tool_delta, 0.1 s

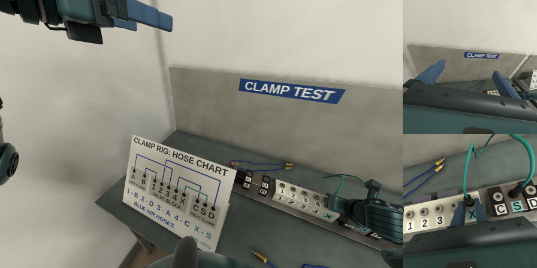R 482 491 254, 30 74 60, 90 -2 -43, 21. L -103 -22 317, 66 18 73, 74 3 -67, 110. Base. Camera 580, 0 58 81, 100 0 0

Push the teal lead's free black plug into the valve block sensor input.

R502501499500501500507 L500500500 B500500500
